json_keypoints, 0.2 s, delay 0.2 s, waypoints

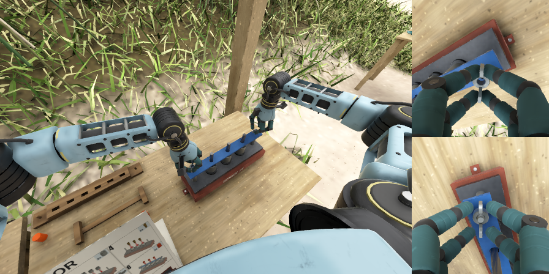R 467 -416 182, 1 1 -100, -100 6 -1, 14, tips 18 -16 131, 19 15 131, -19 15 131, -19 -15 131. L 394 -81 193, -4 -19 -98, 30 93 -20, 0, tips 19 9 130, 19 -5 130, -19 -7 130, -19 7 131. Base. Camera 126 -30 676, 59 -23 -77, -36 -93 0
{"right": {"points": [465.9, -417.6, 301.9, 484.0, -417.4, 182.1, 449.9, -415.2, 181.8], "thumb": [18.3, -15.8, 130.9], "index": [18.6, 14.6, 131.5], "middle": [-18.6, 14.6, 131.2], "ring": [-18.6, -14.5, 130.8]}, "left": {"points": [398.6, -57.9, 310.6, 396.5, -71.8, 191.0, 390.6, -90.4, 194.9], "thumb": [18.9, 8.7, 130.3], "index": [18.6, -5.4, 130.0], "middle": [-18.6, -7.5, 130.1], "ring": [-18.6, 6.7, 130.5]}, "base": [0.0, 0.0, 0.000]}

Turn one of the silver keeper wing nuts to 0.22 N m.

{"right": {"points": [463.3, -444.3, 317.7, 494.7, -415.9, 200.8, 429.8, -419.0, 200.7], "thumb": [18.3, -30.3, 130.8], "index": [18.6, 30.7, 131.0], "middle": [-18.6, 30.2, 130.7], "ring": [-18.6, -30.2, 130.7]}, "left": {"points": [398.0, -57.6, 301.9, 395.8, -71.4, 182.3, 389.9, -90.1, 186.2], "thumb": [19.1, -9.5, 120.3], "index": [17.6, 24.4, 108.2], "middle": [-19.6, 20.3, 112.3], "ring": [-19.6, -20.4, 112.5]}, "base": [-0.1, 0.2, 0.000]}
